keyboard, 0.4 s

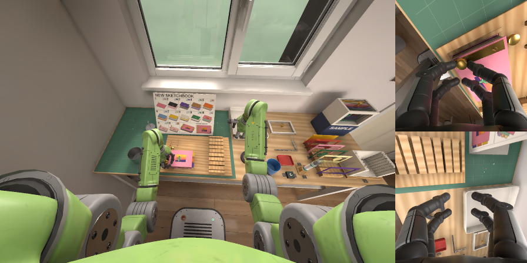R 237 645 458, -3 97 26, 5 -25 97, 39, tips 19 -28 147, 18 28 147, -18 28 147, -18 -28 147. L -179 762 307, 12 99 -8, 51 0 86, 18, tips 19 17 146, 18 -17 146, -18 -10 144, -18 9 144. Base. Head 2 55. Camera 833, 0 82 58, 100 0 0

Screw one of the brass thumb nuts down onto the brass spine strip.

L> a11 f1 s7 e46 x15
